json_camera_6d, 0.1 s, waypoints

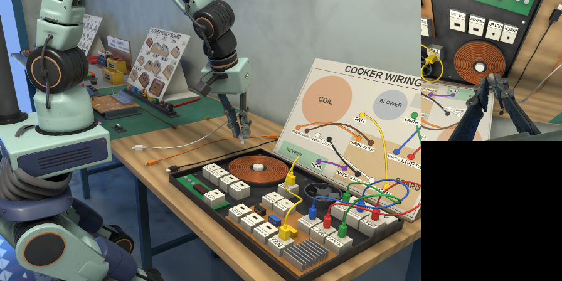R 74 -28 942, 24 78 58, -87 -8 48, 15. Base. Camera 1257, 0 -93 -38
{"arm": {"position": [0.074, -0.028, 0.942], "rotation": [-0.419, 0.625, -0.659, -0.875, -0.083, 0.477], "gripper": 0.015}, "base": [0.000, 0.000, 0.000]}

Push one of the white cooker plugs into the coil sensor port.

{"arm": {"position": [0.059, 0.000, 0.912], "rotation": [-0.536, 0.696, -0.478, -0.774, -0.178, 0.608], "gripper": 0.000}, "base": [0.000, 0.001, 0.000]}
